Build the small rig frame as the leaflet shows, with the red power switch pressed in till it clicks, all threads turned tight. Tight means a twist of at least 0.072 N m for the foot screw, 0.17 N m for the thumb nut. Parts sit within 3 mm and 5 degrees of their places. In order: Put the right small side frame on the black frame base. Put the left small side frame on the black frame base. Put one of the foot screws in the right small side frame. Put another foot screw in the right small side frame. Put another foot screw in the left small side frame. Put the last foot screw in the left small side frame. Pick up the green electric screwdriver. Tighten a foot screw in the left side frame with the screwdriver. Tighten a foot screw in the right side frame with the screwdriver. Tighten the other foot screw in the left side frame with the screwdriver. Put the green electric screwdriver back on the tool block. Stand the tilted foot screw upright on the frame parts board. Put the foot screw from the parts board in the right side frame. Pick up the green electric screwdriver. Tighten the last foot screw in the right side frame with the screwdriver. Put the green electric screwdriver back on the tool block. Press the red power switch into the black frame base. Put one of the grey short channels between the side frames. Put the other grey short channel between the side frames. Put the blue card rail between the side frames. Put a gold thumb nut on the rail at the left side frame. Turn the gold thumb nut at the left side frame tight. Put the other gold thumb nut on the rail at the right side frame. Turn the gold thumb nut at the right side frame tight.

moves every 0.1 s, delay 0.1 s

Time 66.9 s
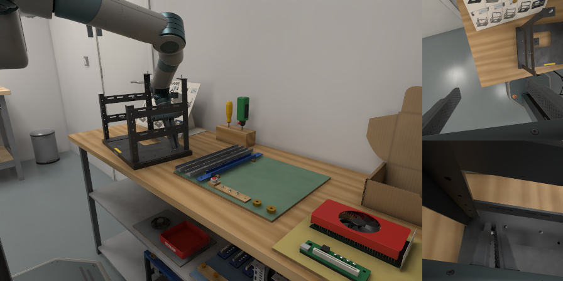C518 R463592520525591467421500439008e466481475 L358477605500600500563500422128e279439614

R499500498
R499500497
hold
R500500496
R501501496
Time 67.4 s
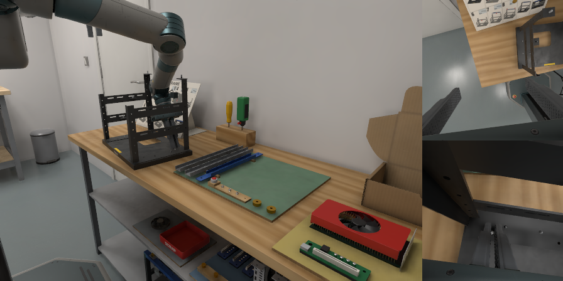C518 R462592519526591467421501439008e466481475 L358477605500600500563500422128e279439614

R501502497
R500503498
hold
hold
hold
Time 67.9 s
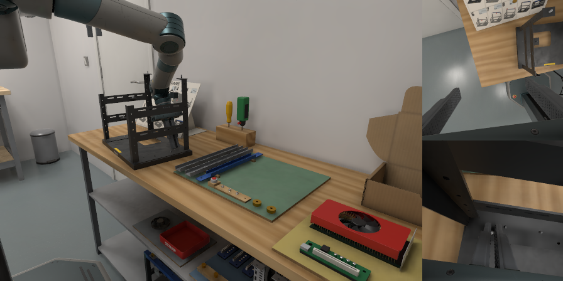C518 R462592519526591467421500439008e466481475 L358476605500600500563500422128e279439614

R500499498
R500494498
R500491498
R499488499
hold
hold
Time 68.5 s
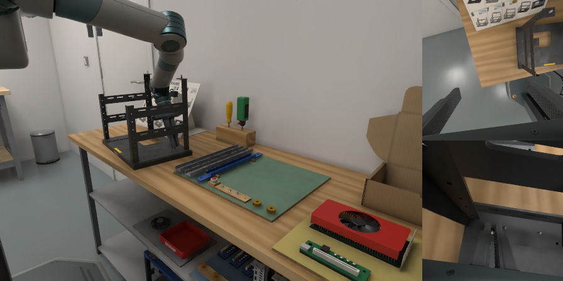C518 R463590519526591467421500439008e467480475 L358477605500600500563500422128e279439614

hold
hold
R500499499
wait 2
R500501497
R500503496
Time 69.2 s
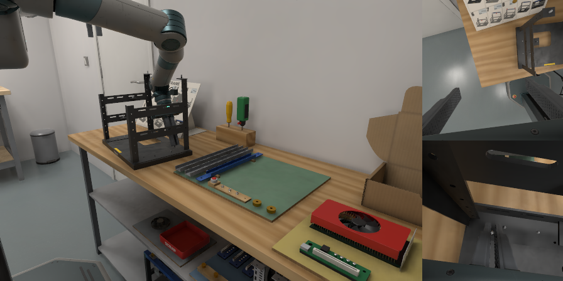C518 R462589519526591467421500439008e467479475 L358477605500600500563500422128e279439614

R500504496
R500504497
R500503498
hold
hold
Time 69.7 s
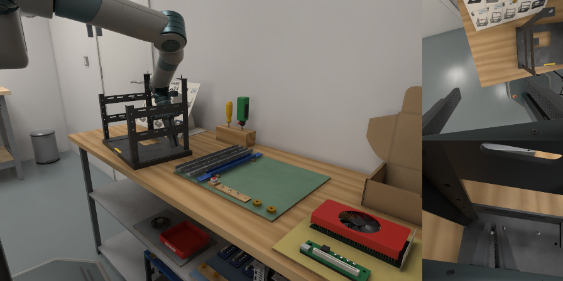C518 R462590519526591467421500439008e467480475 L358477605500600500563500422128e279439614

hold
R500500498
R500501498
R500503498
R500504499
R500505499
R499505499
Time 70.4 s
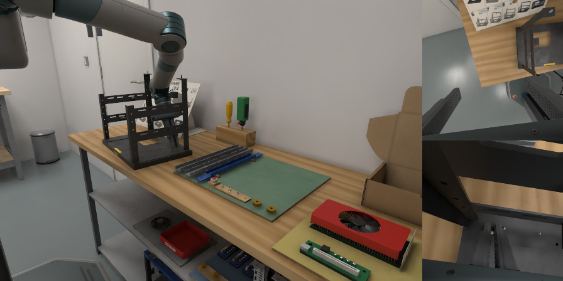C518 R462591519526591467421500439008e467481475 L358477605500600500563500422128e279439614

hold
hold
hold
hold
R500504498
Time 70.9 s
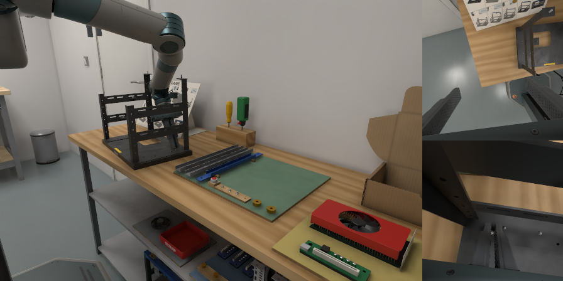C518 R462592519526590466421500439008e466482475 L358476605500600500563500422128e279439614

hold
hold
R500502497
R501500497
hold
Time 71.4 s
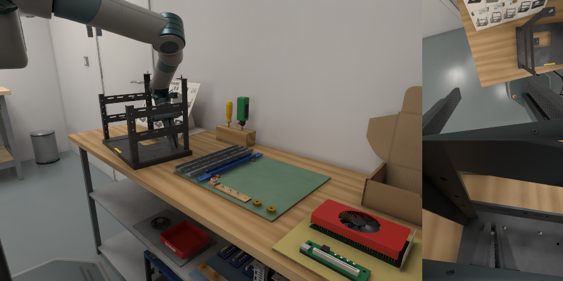C518 R462592519526591467421500439008e466482475 L358477605500600500563500422128e279439614

R501500498
R500500499
hold
R498500499
hold
R498500498
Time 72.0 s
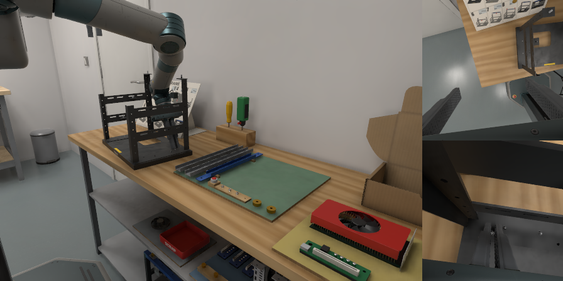C518 R462592519526591466421500439008e467481475 L358476605500600500563500422128e279439614

R499500497
hold
R501500497
R501501498
R500502499
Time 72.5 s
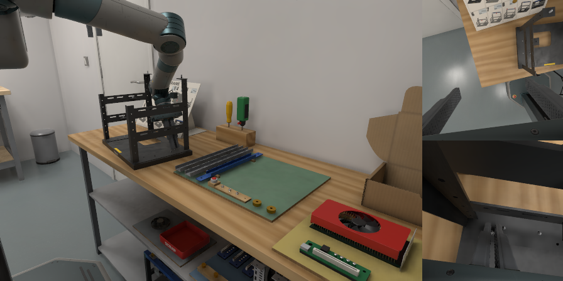C518 R462592519526591467421500439008e467481475 L358477605500600500563500422128e279439614

R500503499
Re497500506
hold
hold
hold
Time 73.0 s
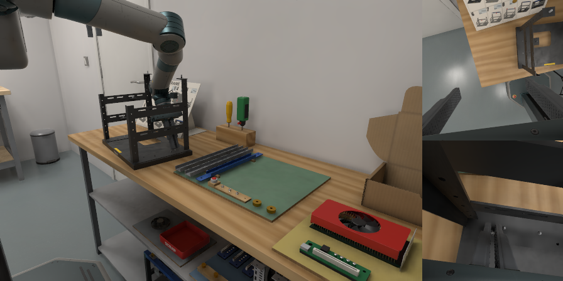C518 R462592519526590466420500439008e466481476 L358477605500600500563500422128e280439614

hold
R501497498
R501493498
R500489498
R499487499
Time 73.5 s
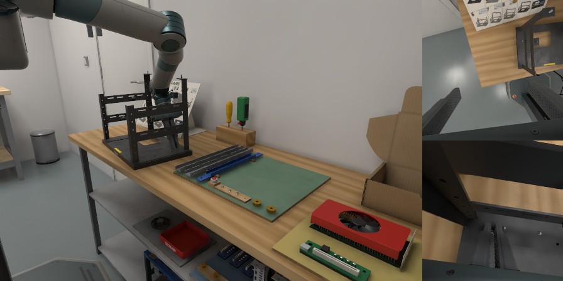C518 R462591519526591467421500439008e467480476 L358477605500600500563500422128e280439614

hold
hold
hold
hold
R500499500
hold
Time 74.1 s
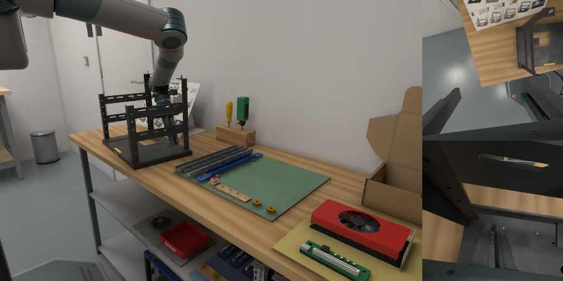C518 R462589519526591467421500439008e467478475 L358477605500600500563500422128e279439614

R500499499
R501501498
R502503498
R502505498
R501505498
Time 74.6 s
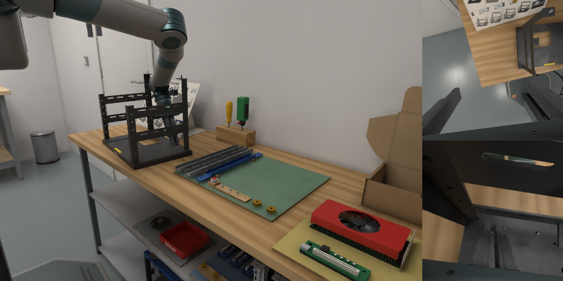C518 R463589519526591467421500439008e467478475 L358477605500600500563500422128e279439614

hold
hold
R500500499
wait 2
R500501498
R500502498
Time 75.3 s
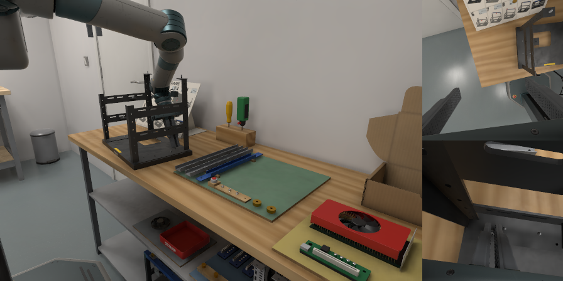C518 R463590519526591467421500439008e467479475 L358477605500600500563500422128e279439614

R500503498
R500504498
R499505498
R500505499
R500504499
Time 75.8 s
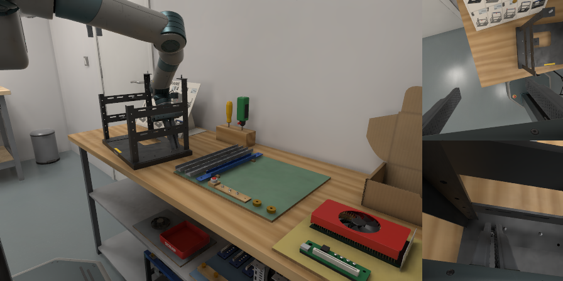C518 R463592519526591466421500439008e467480475 L358477605500600500563500422128e279439614

hold
hold
hold
hold
hold
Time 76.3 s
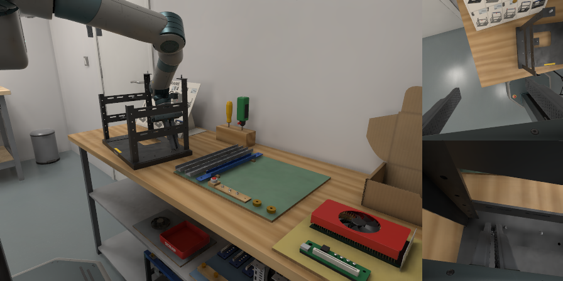C518 R462592519526591466421500439008e466481476 L358477605500600500563500422128e280439614

R501501496
R502500496
R502500497
hold
R501500499
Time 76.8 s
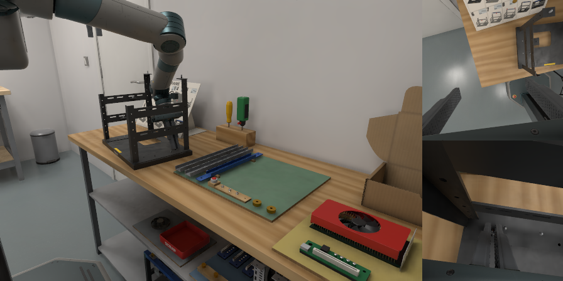C518 R463592519526591467421500439008e467481475 L358477605500600500563500422128e280439614

R500500500
R499500499
R498500499
R498500498
R498500497
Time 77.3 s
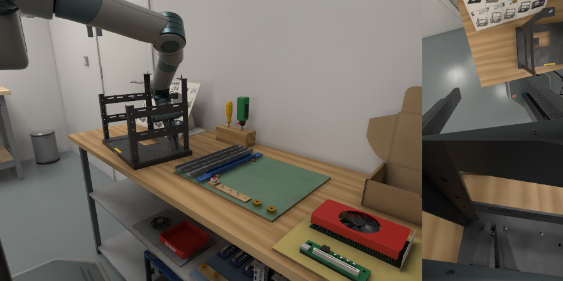C518 R463592519526591466421500439008e466481476 L358477605500600500563500422128e280439614

R499500497
R501501497
R501502498
R501503498
hold
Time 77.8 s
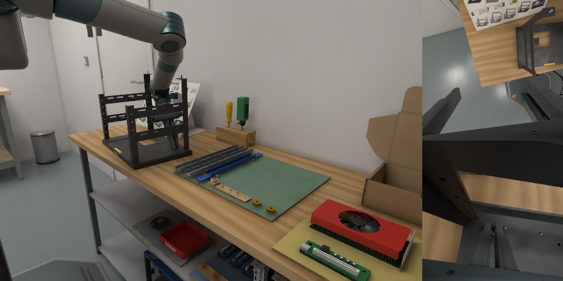C518 R463592519526591467421500439008e467481475 L358476605500600500563500422128e279439614

hold
hold
hold
R501502498
hold
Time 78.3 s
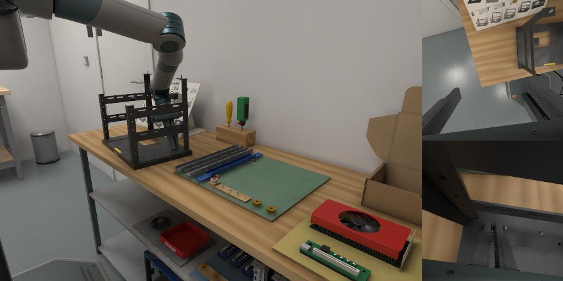C518 R463593519526591467421500439008e466481476 L358477605500600500563500422128e280439614

R501502498500500500510
hold
hold
hold
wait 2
R500494499
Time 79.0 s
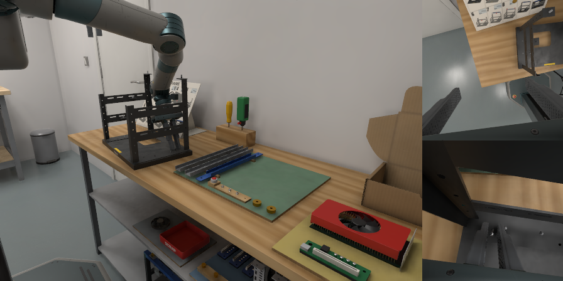C518 R463593519526591466420500439018e466482476 L358477605500600500563500422128e280439614

R498485501
R491468504
R482452507
R474441508
R469435509500499500500
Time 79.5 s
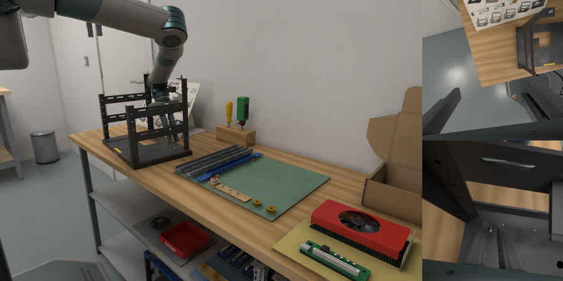C518 R459581521526591467421500439018e468474476 L358477605500600500563500422128e279439614

R467433509
R466432508
R468431504499499500500
R471431498
R480434485499498500500
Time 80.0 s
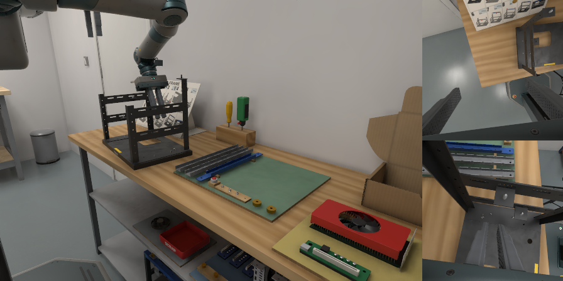C518 R446555524527591468422501438018e467457479 L358477605500600500563500422128e280439614

R490439470
R505451454e520462464
R518464443499499501500
R529478436
R534488433499499501500
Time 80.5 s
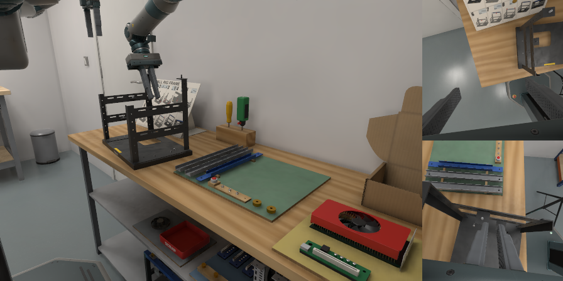C518 R446537511527591468423501436018e473445470 L358477605500600500563500422128e280439614

R538495432
R539500433500499500500e523495429
R541505435500499500500e519499429
R542510437e515502430
R543516439499499500500
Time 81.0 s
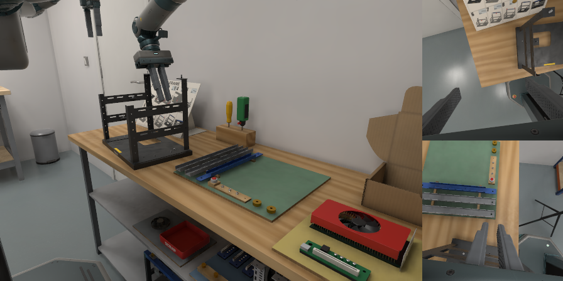C518 R462536486527591469424500435018e483441443 L358477605500600500563500422128e279439614

R545522441499498500500
R546528445
R547532448
R547536452500499499500
R547538454500498499500e498528448
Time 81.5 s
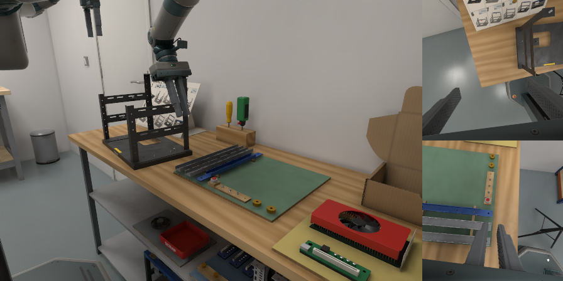C518 R481548463527591468425499434018e487447412 L358476605500600500563500422128e279439614

R547540455e496530452 Le503501501
R547541456e496526457
R547541456500498500500e493528459 Le503501501
R547541457e492528463
R547541457e491528465
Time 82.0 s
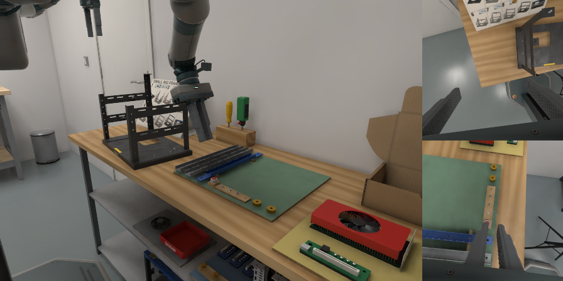C518 R498562448528591469426499432018e485456397 L358476605500600500563500422128e280440614

R547541457500498499500e492523473
R546542458e493520480
R543543461e495517488
R533545470501499499500e497520497
R523544479e499521505
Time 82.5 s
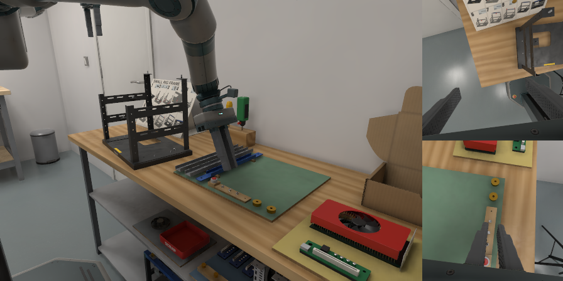C518 R517581430528591469428499431018e482467386 L358476605500600500563500422128e280440614

R512533489e500516507
hold
R501507499
hold
hold
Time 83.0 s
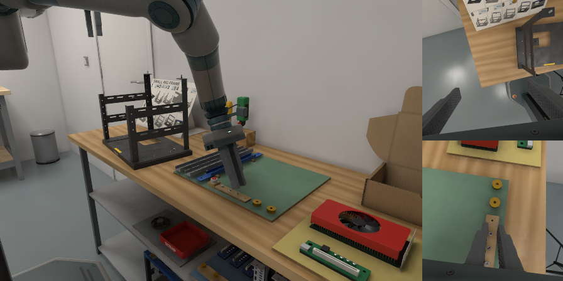C518 R520589428529591469428500431018e482470388 L359476605500600500563500422128e280440614

hold
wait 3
R498499501
hold
hold
hold
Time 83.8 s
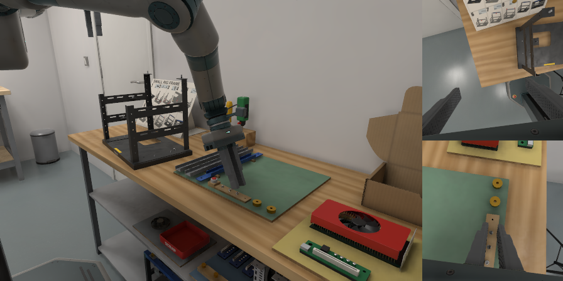C518 R520590428529591470428500431018e482471388 L358476605500600500563500422128e280440614

hold
R500509500
R500518500
R500518500
R500512499
hold
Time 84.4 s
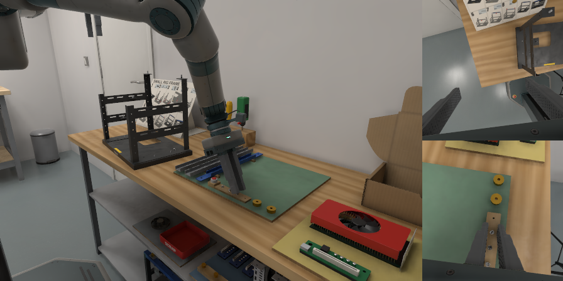C518 R520594428529591469428500431018e482473390 L358476605500600500563500422128e280440614

hold
hold
hold
R499499500500500500482
hold
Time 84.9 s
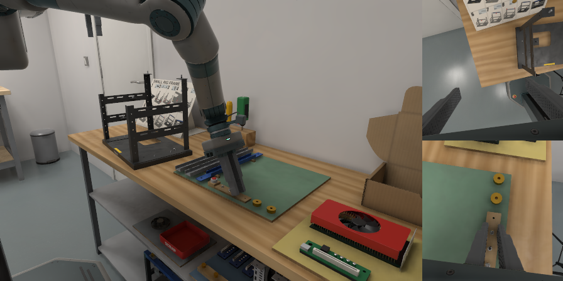C518 R520595428529591470428500431009e482474390 L358476605500600500563500422128e280440614

hold
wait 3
R499492499
R498484501
R491471508
R481462517
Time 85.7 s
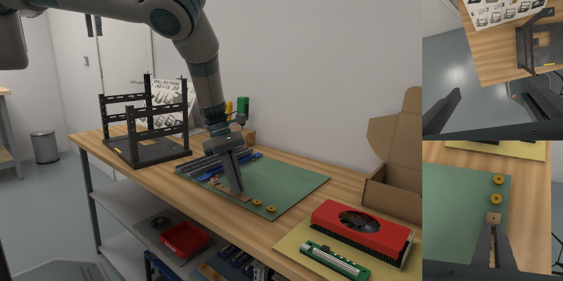C518 R520593428529591470428500431008e482473390 L359476605500600500563500422128e280440614

R469458528
R461458537500501500500e506483515
R455459542
R452461544499502500500
R451461543
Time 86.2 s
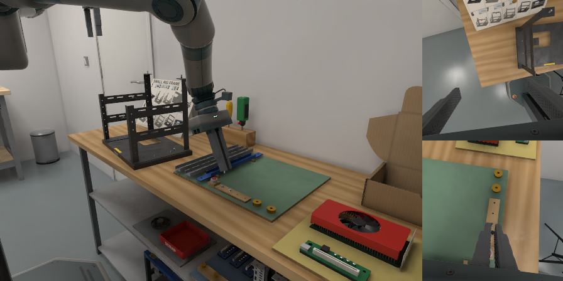C518 R508577441529591470428501431008e484466393 L358476605500600500563500422128e280440614

R449463543
R448463542500502500500e507489541
R446464541
R446464541500502500500
R445465540
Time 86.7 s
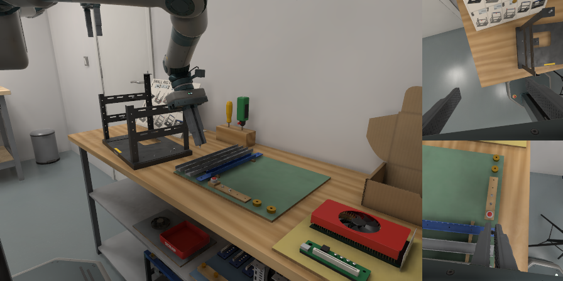C518 R488563458529591469426501433008e486461407 L358476605500600500563500422128e280439614

R445465539499502501500
R444465539e500489557
R444465538e498486559
R444466538500501500500
R444466538500502500500
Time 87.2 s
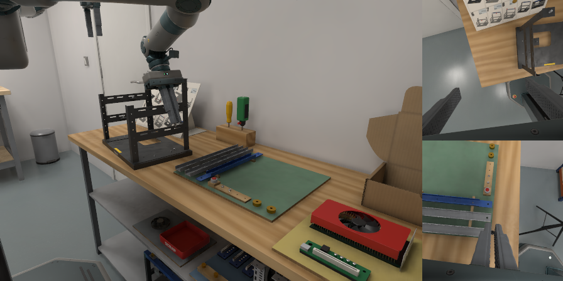C518 R469551472528591468425500434008e487458424 L358476605500600500563500422128e280439614

R444466538
R444466538e485482565
R444466538500501501500e479470568
R444466538500502501500e475466567
R444467538e471470565
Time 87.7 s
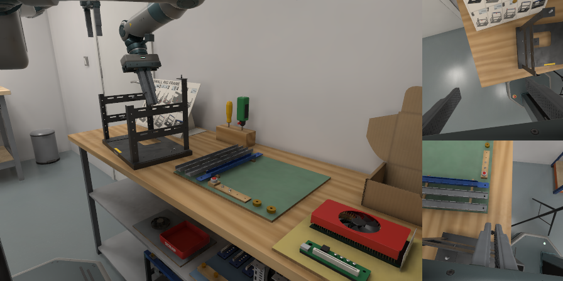C518 R445536489528591468424500435008e480448454 L358476605500600500563500422128e280439614

R443471539
R444479539500502500500
R452503533
R465528525
R483551512
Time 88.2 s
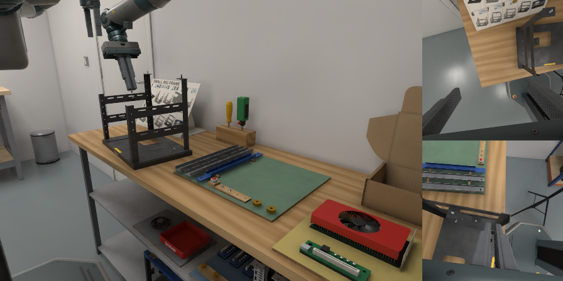C518 R424529504527590467422500437008e468446477 L358477605500600500563500422128e280439614

R500564501501501501500
R512570493501502501500
R517571488e506547489
R519571487501501500500e505544488
R519571487501501499500e504549485
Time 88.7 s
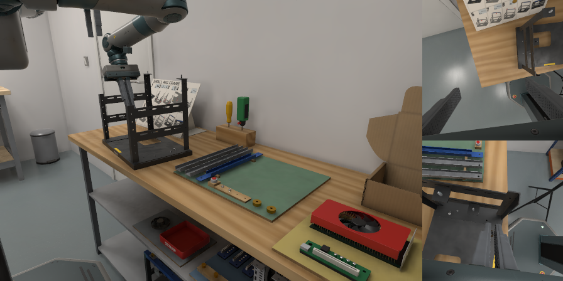C518 R425554505525590466421499439008e469464477 L359476605500600500563500422128e280439614

R519570487e504550482
R518568487501501500500
R516563487
R512555488
R508538491
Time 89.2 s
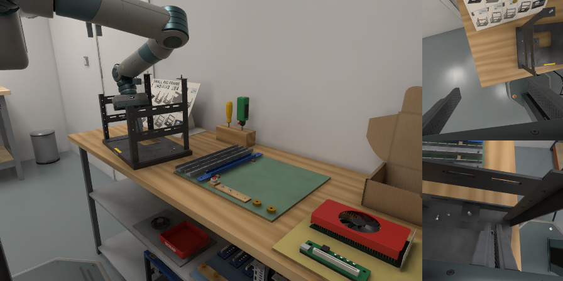C518 R432581501525590465420499440008e469482471 L358477605500600500563500422128e280439614

hold
hold
hold
hold
hold
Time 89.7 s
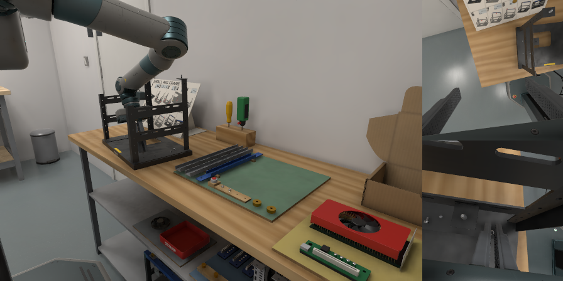C518 R434588499525591466420500440008e469485470 L358477605500600500563500422128e280439614

hold
hold
R500499498
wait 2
R501502497
R501505496
R501506496
R500506497
hold
